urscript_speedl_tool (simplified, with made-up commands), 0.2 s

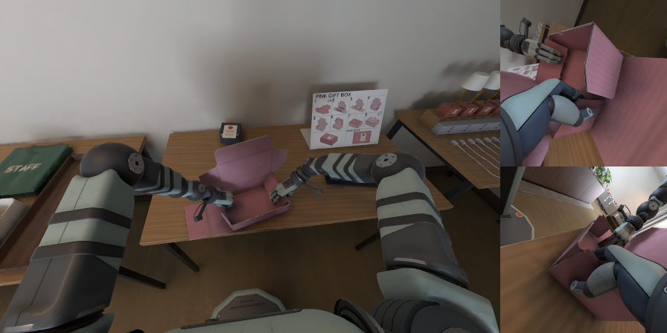R 133 674 384, -9 100 -2, -93 -10 -35, 34, tips 13 20 104, 18 66 105, 3 67 105, -10 66 102. L -104 683 364, -9 97 22, -99 -6 -14, 0, tips 13 -31 103, 17 -41 104, 5 -40 103, -10 -45 100. Base. Camera 1518, 0 76 65, 100 0 0

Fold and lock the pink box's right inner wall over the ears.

right: speedl(in_tool([-0.012, 0.027, 0.009, 0.22, -0.01, -0.03]), a=5)
right: rq_move(156)
right: set_thumb([-0.010, -0.116, 0.035])
right: set_index([0.001, 0.095, 0.020])
right: set_middle([0.000, 0.060, 0.015])
right: set_ring([0.000, 0.014, 0.002])
left: speedl(in_tool([0.001, -0.002, -0.001, 0.00, 0.00, 0.00]), a=5)
left: rq_move(255)
left: set_thumb([0.000, 0.000, 0.000])
left: set_index([0.000, 0.000, 0.000])
left: set_middle([0.000, 0.000, 0.000])
left: set_ring([0.000, 0.000, 0.000])
set_base([0.000, 0.000, 0.00])
